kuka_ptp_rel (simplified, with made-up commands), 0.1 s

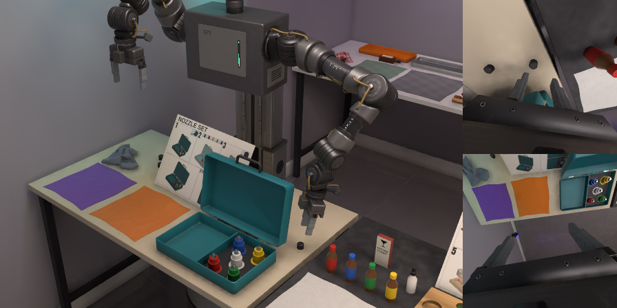R joints 147 -2 -144 95 -30 52 -172, 520 -85 551, 0 0 -100, 0 100 0, 110. L joints 72 76 -124 107 -31 -14 66, 333 489 98, 13 -12 -98, 71 71 0, 44. Torso joints 919. Base. Camera 1756 1243 1230, -71 -53 -47, -59 81 -2

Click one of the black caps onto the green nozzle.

R: PTP_REL {A1 -0.06, A2 0.00, A3 -0.05, A4 -0.06, A5 0.01, A6 0.01, A7 -0.05}
L: PTP_REL {A1 -1.00, A2 -0.60, A3 -0.21, A4 0.13, A5 1.09, A6 -0.80, A7 0.16}
